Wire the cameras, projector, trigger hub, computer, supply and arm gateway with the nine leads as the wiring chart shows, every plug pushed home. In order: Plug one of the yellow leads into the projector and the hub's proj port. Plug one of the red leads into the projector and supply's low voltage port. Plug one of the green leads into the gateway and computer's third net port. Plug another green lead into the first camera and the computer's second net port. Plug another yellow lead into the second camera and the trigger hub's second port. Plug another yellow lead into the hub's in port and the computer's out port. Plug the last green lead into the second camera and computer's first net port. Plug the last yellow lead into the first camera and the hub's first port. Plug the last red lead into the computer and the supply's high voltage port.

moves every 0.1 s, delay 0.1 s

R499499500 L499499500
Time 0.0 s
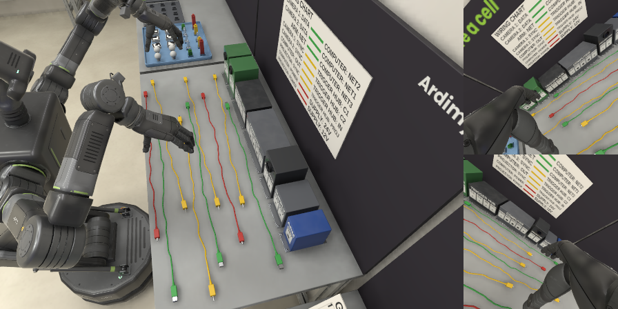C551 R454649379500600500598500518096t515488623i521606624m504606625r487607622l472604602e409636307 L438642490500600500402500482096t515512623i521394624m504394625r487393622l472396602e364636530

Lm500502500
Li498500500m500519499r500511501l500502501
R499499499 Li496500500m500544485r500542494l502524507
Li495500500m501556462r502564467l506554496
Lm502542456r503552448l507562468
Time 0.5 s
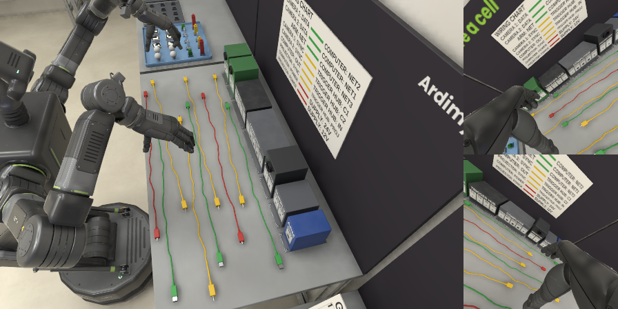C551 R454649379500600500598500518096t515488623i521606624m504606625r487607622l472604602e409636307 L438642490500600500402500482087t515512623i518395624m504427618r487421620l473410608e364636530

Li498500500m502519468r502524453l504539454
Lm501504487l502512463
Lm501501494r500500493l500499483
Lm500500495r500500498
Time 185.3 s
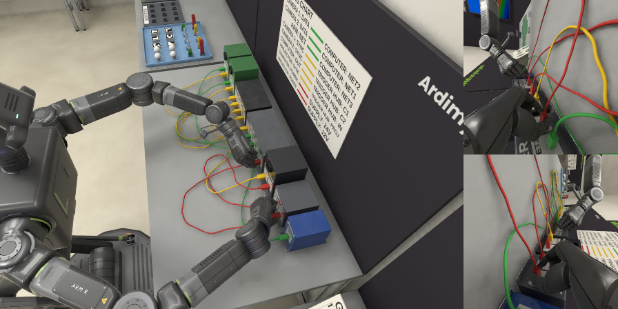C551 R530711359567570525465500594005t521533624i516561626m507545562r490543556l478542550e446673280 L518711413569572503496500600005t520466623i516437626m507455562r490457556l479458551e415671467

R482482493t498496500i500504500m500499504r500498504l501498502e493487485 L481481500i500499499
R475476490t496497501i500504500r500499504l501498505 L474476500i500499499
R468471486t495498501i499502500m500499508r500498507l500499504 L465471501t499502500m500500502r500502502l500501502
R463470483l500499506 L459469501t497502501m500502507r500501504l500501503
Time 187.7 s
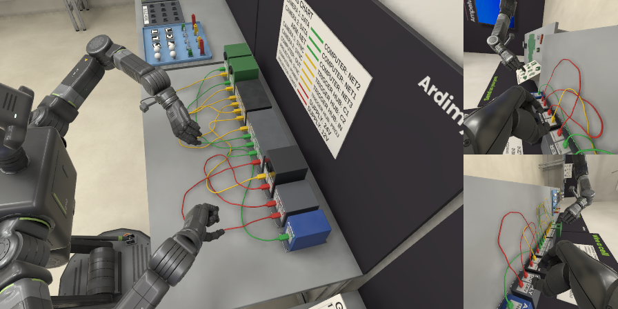C551 R487681336567570526464500593011t515529625i515565625m506544574r490540566l479539559e416662246 L470681415569572502497500600010t515471624i516435625m506456574r490460566l478461559e382649492

hold
hold
hold
hold
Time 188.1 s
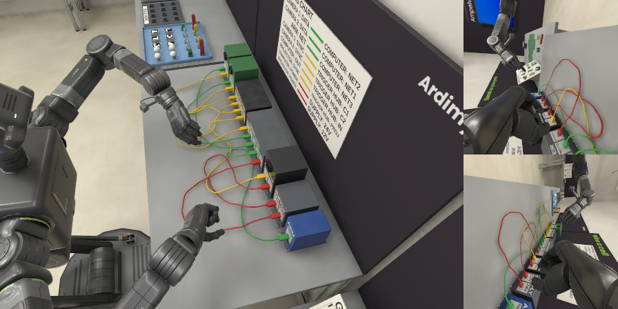C551 R487681336567570526464500593011t515529625i515565625m506544574r490540566l479539559e416662246 L470681415569572502497500600010t515471624i516435625m506456574r490460566l478461559e382649492

done
